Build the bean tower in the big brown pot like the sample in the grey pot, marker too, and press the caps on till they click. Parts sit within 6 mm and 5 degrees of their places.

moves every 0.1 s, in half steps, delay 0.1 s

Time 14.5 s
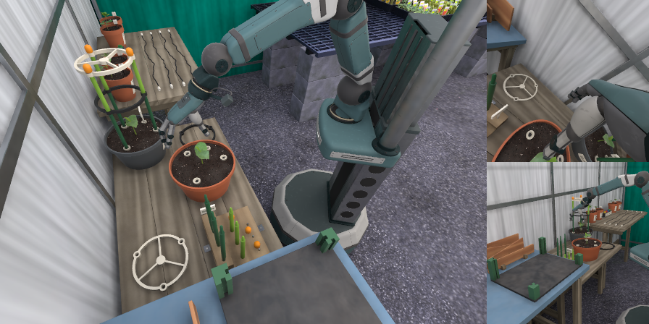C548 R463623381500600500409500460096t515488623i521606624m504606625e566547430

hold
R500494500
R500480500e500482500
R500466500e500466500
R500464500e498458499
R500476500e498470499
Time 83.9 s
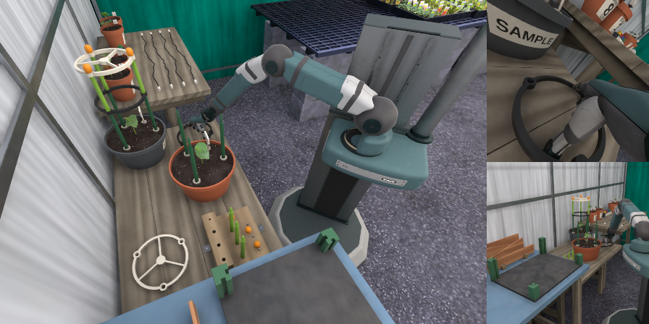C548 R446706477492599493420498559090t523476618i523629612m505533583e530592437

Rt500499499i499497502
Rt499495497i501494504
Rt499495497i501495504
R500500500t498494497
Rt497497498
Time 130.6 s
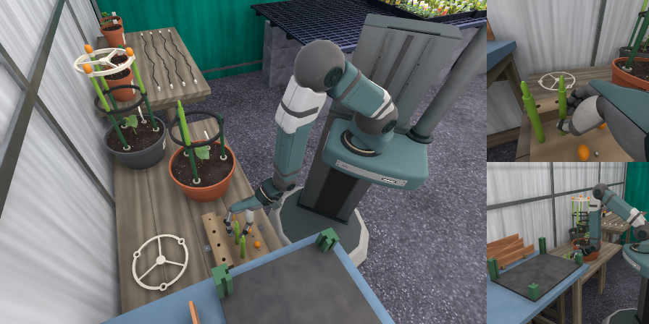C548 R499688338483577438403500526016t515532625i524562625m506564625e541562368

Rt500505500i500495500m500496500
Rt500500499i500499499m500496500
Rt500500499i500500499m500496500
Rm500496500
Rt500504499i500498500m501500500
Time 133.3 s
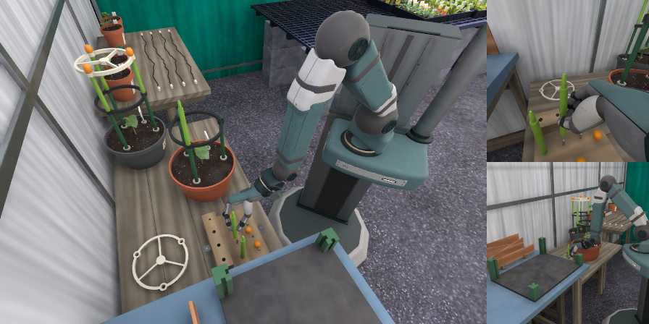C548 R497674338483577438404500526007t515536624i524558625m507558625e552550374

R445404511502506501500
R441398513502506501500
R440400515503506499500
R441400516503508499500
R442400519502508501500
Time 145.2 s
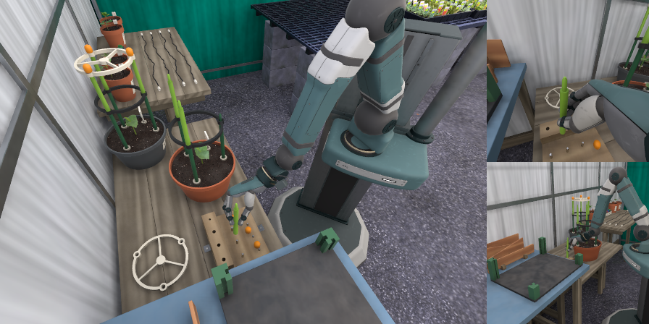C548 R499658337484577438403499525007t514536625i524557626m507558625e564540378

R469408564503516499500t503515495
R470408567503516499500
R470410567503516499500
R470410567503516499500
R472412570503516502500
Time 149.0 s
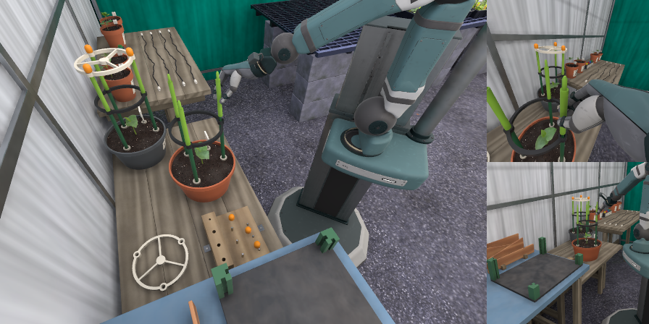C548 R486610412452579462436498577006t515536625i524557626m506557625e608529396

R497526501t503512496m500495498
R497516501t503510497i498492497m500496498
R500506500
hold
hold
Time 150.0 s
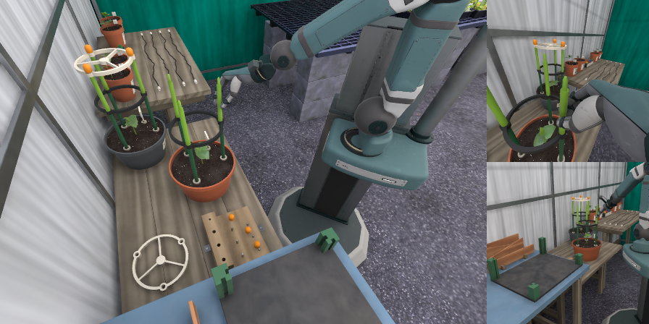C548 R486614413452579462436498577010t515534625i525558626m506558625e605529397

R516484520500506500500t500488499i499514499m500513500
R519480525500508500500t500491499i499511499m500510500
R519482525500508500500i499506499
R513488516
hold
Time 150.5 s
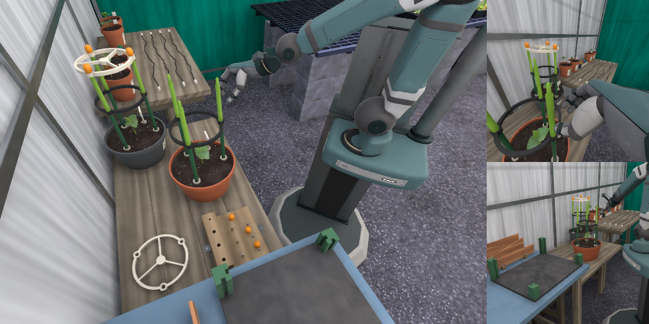C548 R490610418450579465441498580032t515523624i524571625m506570625e610529395

hold
hold
hold
hold
hold
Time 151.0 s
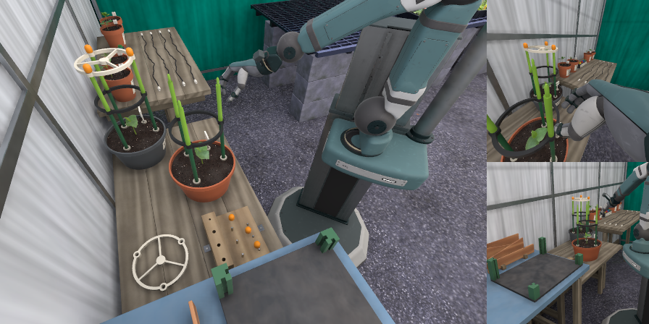C548 R490610418450579465441498581032t515523624i524571625m506570625e611529395

hold
Rt500488500i498507501m498497501
Rt502488502m498493498
Rt503487501i498508501
Rt503485499i498508500m500493497
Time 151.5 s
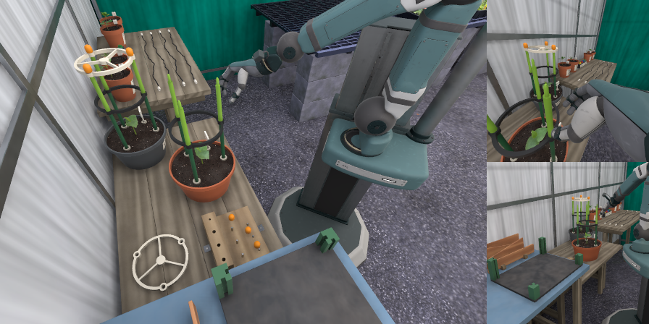C548 R490610418450579465441498581044t516513625i522577626m505565624e611529395

Rt502485499i499507500m500493497
Rt501488499i500507500m500493497
Rt500491499i500507500m500494497
Rt499492499i500507500m500494497
Rt499492499i500506500m500494497
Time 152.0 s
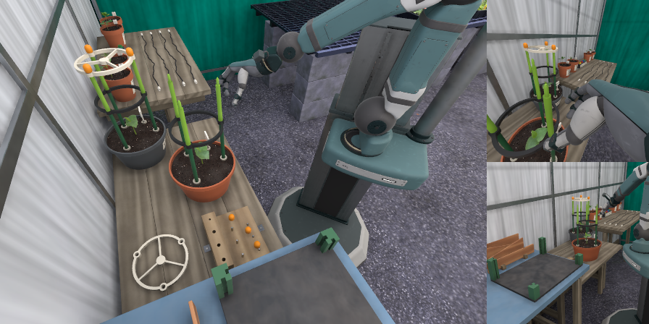C548 R490610418450579465441498581063t519494624i521589626m505555620e611529395

Rt499493498i500505499m500494496
Rt499490496i500505499m500494496
Rt499489496i500503500m500494496
R499498502t499492497i500501500m501495496
R495484504t499494497i500501500m501495495
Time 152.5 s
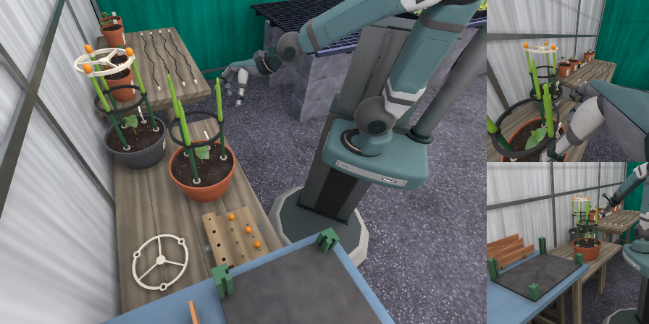C548 R490610418450579465441498581076t517480620i521596626m504545614e611529395

R488464507501500498500i500502500m500495496
R479438506502498497500t500496498m499495495
R470420502503494495500t500498499i500502500m500495495
R455410489504490493500i500502499m500495495
R443412474504486493500i500503500m500496495
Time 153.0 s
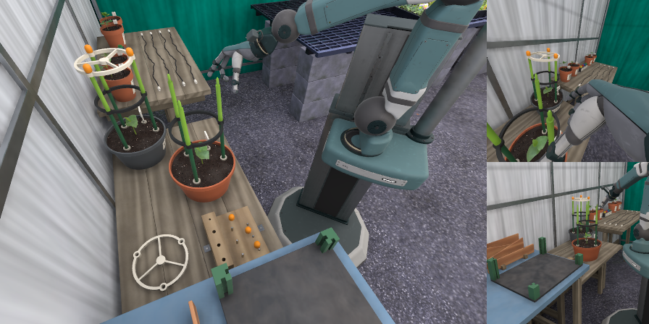C548 R485596419453581465439498579080t516474617i521599626m505538606e611529395

R433426456506480494500i500502500m501496495
R428444438507476493500i500502500m501496495
R427466422509472494500i500506498m501497495
R427488411509470494500
R432510404509470494500i500505498m500499497
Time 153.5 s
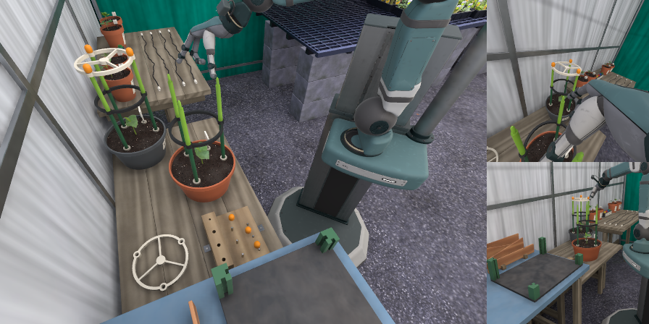C548 R468582405466586463424498565080t516473617i521605624m506532598e599529398

R436526405509470494500m500500497
R441540405511470495500
R447548407513470494500m500500498
R453558408513470494500m500500497
R456566411512470496500
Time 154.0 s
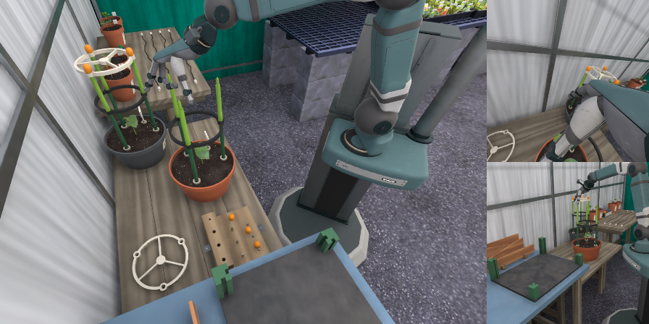C548 R454590382482592464409498542081t516473617i521607624m506531594e580532396

R461572414512472496500m500500498
R463576418511472498500m500500498
R467580420513472499500m500500498
R470582422513474499500m500500498
R474584427513476499500m500500498
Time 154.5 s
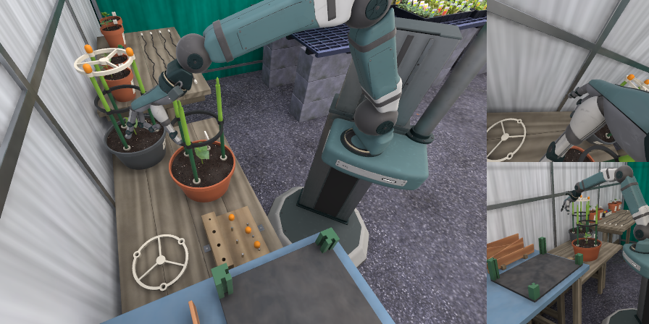C548 R444609362493596472402498518081t516473617i521607624m506531590e563539391

R476588431512476501500m500500498
R478592432512476501500m500501498
R480592436512478501500m500501498
R483594438511478502500m500501498
R486596442511478502500m500500498
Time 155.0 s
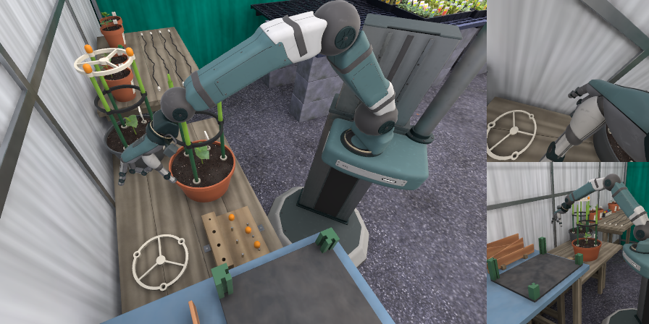C548 R439633345499598482400498496082t516473617i521607624m506532586e549549383

R488598446509480501500m500500498
R489600447509482501500m500500498
R492602451508482503500m500501498
R493602452509482504500m500501498
R494604458508482503500
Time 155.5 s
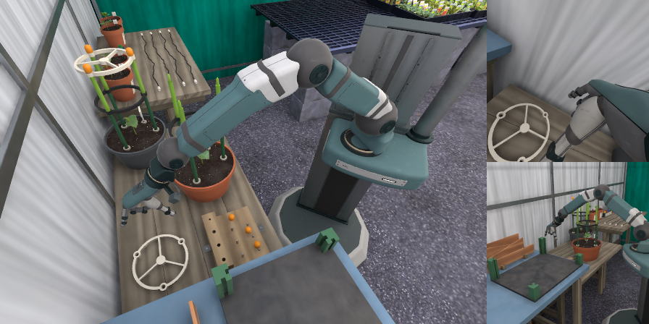C548 R436659332500600490402498478082t516473617i521607624m506533583e537564374

R497606462508484503500
R501608467507486504500
R503606471505488503500
R502594479503490502500
R502580489
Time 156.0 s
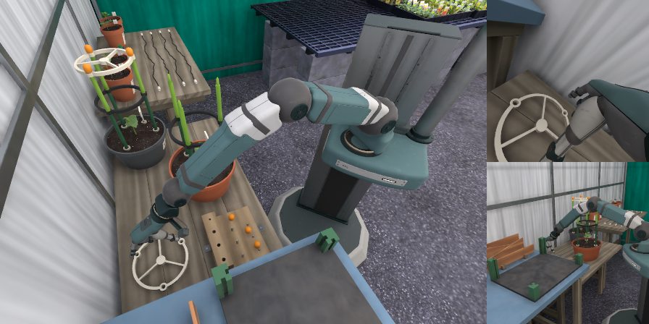C548 R435686324499600497406497465082t516473617i521607624m506533582e529582367

R502560497501498503500
R501544498
R500524500
hold
R500498500500500500500
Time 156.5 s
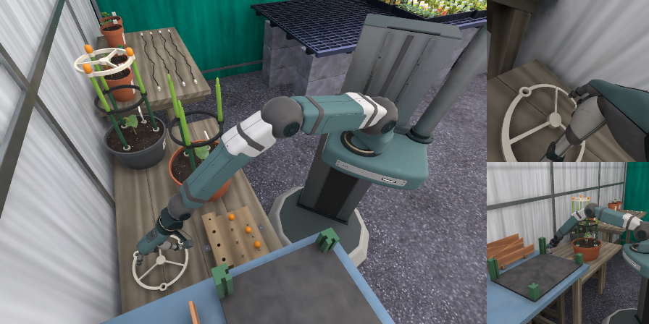C548 R435698323497600497407497463082t516473617i521607624m506533582e526592365

hold
hold
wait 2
R498516499
R498530499
R500538500
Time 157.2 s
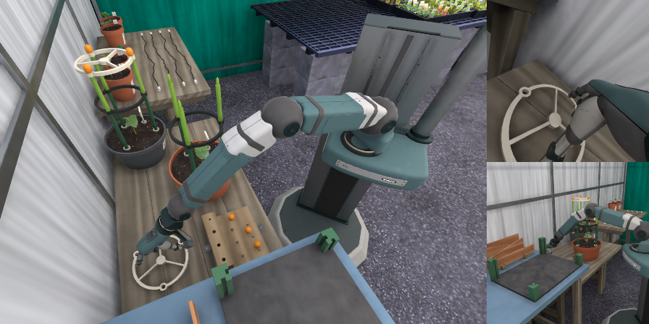C548 R435699323497600497407497463082t516473617i521607624m506533582e526593365

R500532500
R500520500
R500508500
Ri501502499
Ri501503499
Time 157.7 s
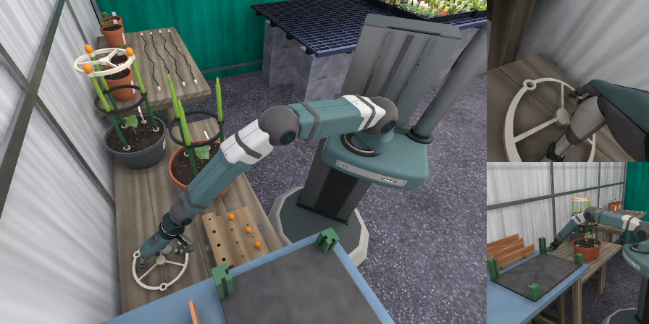C548 R435705323498600497407497463082t516473617i521608624m506533582e525598365

Rt500498499
Rt500497499i501503499
Ri502503499
Ri502503499
Rt500496498i501503499
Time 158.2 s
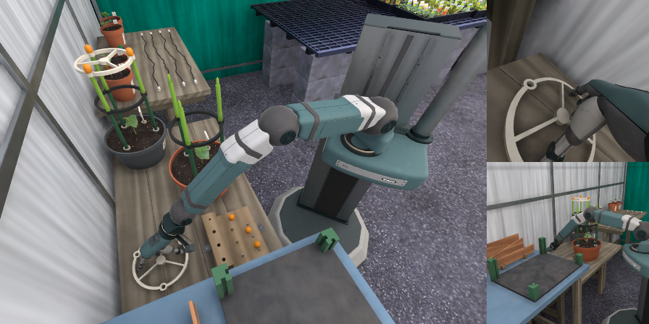C548 R435705323498600497407497463083t517475618i523611622m506533582e525598365

Rt501495497i499503498
Rt500495497i499503498
Rt499495497
Rt501497498i500503498
Rt502499500
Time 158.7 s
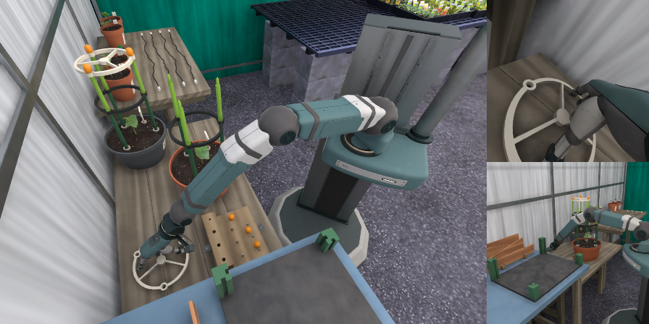C548 R435705323498600497407497463087t517471615i522612622m506533582e525598365

hold
hold
R509500504502498501500
R519502508503494502500i500503499
R522502510504494501500t499495497
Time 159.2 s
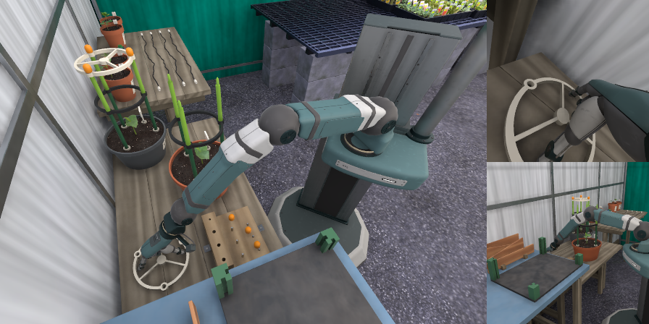C548 R437705323497600498407497462082t519475618i522611622m506533582e525597365

R521500509504494501500t498495497i500503499
R513500506t497495497i500503499
Rt499496497i500503498
R500500500t501498499
Ri501505497
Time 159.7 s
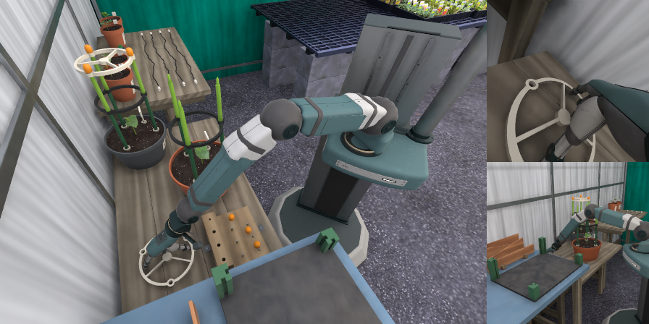C548 R440705325497600500409497459088t517471615i522614620m506533582e526594365

Rt500499499i501507497
Rt498497498i502507497
R498500499t497496497
Ri501506496
R498500499i500503498
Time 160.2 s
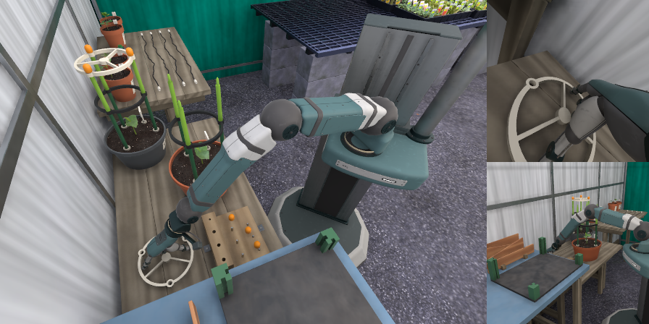C548 R440706325497600500409497459087t517473617i524617619m506533582e526594365

hold
hold
Rt499501500i499503498
Rt499503502i497496502
hold
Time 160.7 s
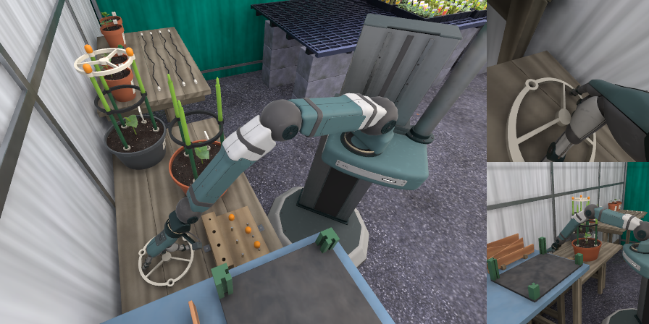C548 R440706325497600500409497459087t515472615i523614621m506533582e526594365

Ri498497501
Ri499498501
Ri499498501
Ri498498501
hold
Ri498497501
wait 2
R500482500
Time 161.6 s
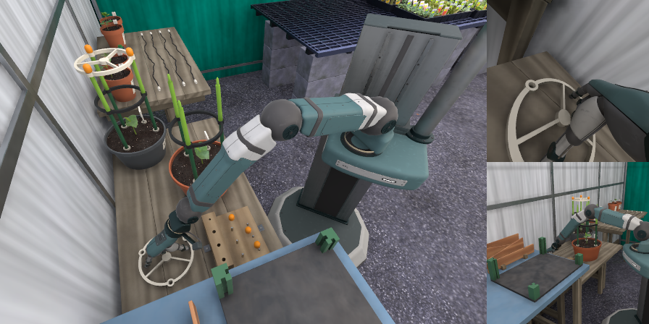C548 R440705325496600500409497459081t515474617i518607624m506533582e526594365

R500464500500500500500
R494452498
R486454496
R467460488498504496500
R448470480496506495500
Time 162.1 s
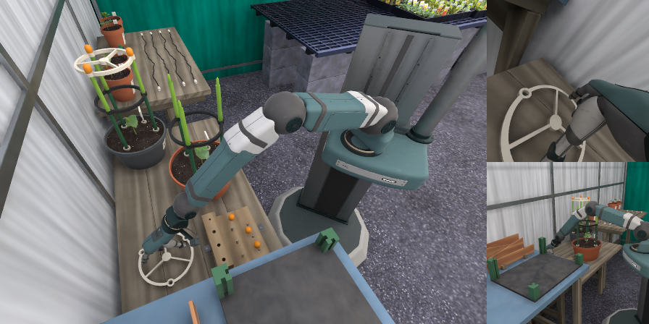C548 R438697324496600500409497459080t515474617i518606624m506533582e527589366

R437490475496508495500
R437508475496508495500
R448516477498506496500
R461518483498504499500
R478510490
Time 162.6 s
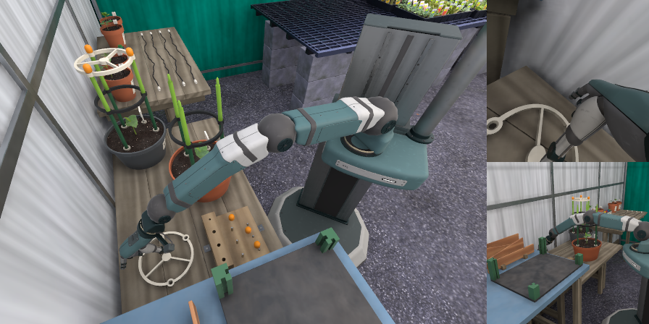C548 R425695318502600498406501465080t515474617i518606624m506533582e524606364

hold
hold
hold
R498500499500500500500t501508503i503499500m500501509
Rt503518507i504494502m500507514
